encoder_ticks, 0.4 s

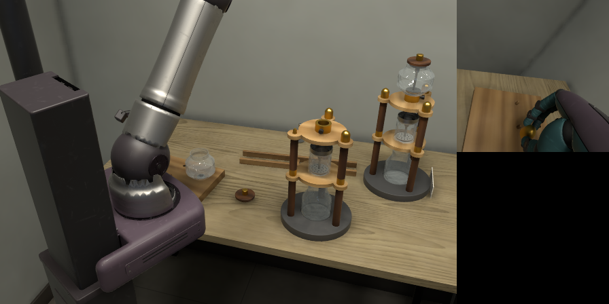R joints -6 38 48 129 30 -9 -70, 275 342 151, 1 1 -100, 21 98 1, 14, tips 15 30 124, 24 58 125, 7 60 125, -10 42 56, -22 41 51. Torso joints 672. Base. Camera -327 -701 848, 56 64 -52, 74 -68 -3
1982,2479,2591,3511,2392,1944,1247,14,15,30,124,24,58,125,7,60,125,-10,42,56,-22,41,51,672,0,0,2048

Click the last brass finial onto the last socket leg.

2325,2365,2738,3544,2344,2159,1179,0,16,42,121,22,52,124,6,54,123,-11,42,56,-21,41,51,672,0,0,2048
